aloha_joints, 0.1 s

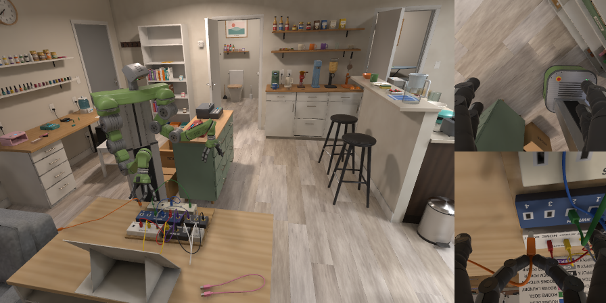R joints -11 -3 30 102 33 -145 16, 514 -213 922, 32 -34 -88, 76 65 2, 126, tips 18 -84 143, 18 82 143, -18 10 146, -18 -8 146. L joints 34 -40 96 62 73 -162 129, 363 386 944, 0 0 -100, 0 -100 0, 126, tips 18 74 147, 18 -74 147, -18 -74 147, -18 74 147. Torso joints 694. Base. Camera 1796 -487 1775, -74 52 -43, 59 81 -4
[0.588, -0.699, 1.673, 1.081, 1.270, -2.834, 2.253, 1.00, 0.018, 0.074, 0.147, 0.018, -0.074, 0.147, -0.018, -0.074, 0.147, -0.018, 0.074, 0.147, -0.197, -0.056, 0.532, 1.780, 0.569, -2.537, 0.283, 1.00, 0.018, -0.084, 0.143, 0.018, 0.082, 0.143, -0.018, 0.010, 0.146, -0.018, -0.008, 0.146, 0.694, 0.000, 0.000, 0.000]

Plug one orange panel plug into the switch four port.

[0.588, -0.699, 1.673, 1.080, 1.271, -2.834, 2.252, 1.00, 0.018, 0.074, 0.147, 0.018, -0.074, 0.147, -0.018, -0.074, 0.147, -0.018, 0.074, 0.147, -0.199, -0.059, 0.451, 1.780, 0.472, -2.396, 0.204, 1.00, 0.018, -0.084, 0.143, 0.018, 0.082, 0.143, -0.018, -0.006, 0.138, -0.018, 0.007, 0.138, 0.694, 0.000, 0.000, 0.000]
